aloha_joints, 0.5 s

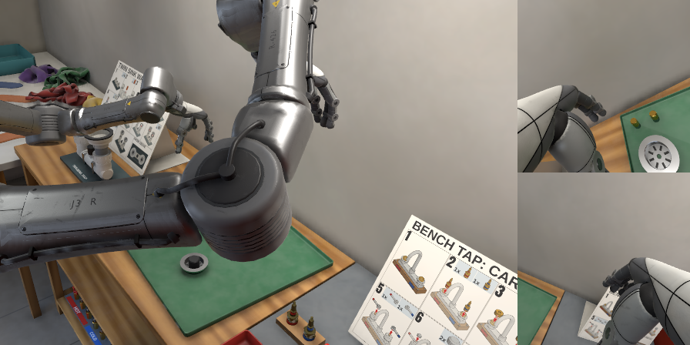R joints 89 54 -48 89 -111 94 -131, 668 -141 489, 0 0 -100, 100 0 0, 104, tips 9 -10 133, 25 112 135, 7 113 135, -11 113 131. L joints 31 48 -25 110 26 -93 59, 668 370 201, 1 0 -100, -93 -37 -1, 96, tips 9 5 134, 26 -107 136, 7 -107 135, -11 -44 71. Torso joints 846. Base. Camera 239 -785 843, 42 75 -51, 88 -46 5
[0.547, 0.829, -0.432, 1.927, 0.462, -1.617, 1.023, 0.93, 0.009, 0.005, 0.134, 0.026, -0.107, 0.136, 0.007, -0.107, 0.135, -0.011, -0.044, 0.071, 1.551, 0.947, -0.843, 1.560, -1.933, 1.648, -2.281, 1.00, 0.009, -0.010, 0.133, 0.025, 0.112, 0.135, 0.007, 0.113, 0.135, -0.011, 0.113, 0.131, 0.846, 0.000, 0.000, 0.000]

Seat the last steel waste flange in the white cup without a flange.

[0.506, 0.720, -0.566, 1.762, 0.320, -1.408, 1.041, 0.92, 0.010, 0.005, 0.134, 0.026, -0.107, 0.136, 0.007, -0.107, 0.135, -0.011, -0.044, 0.071, 1.552, 0.948, -0.842, 1.560, -1.931, 1.649, -2.281, 1.00, 0.009, -0.010, 0.133, 0.025, 0.112, 0.135, 0.007, 0.113, 0.135, -0.011, 0.113, 0.131, 0.846, 0.000, 0.000, 0.000]
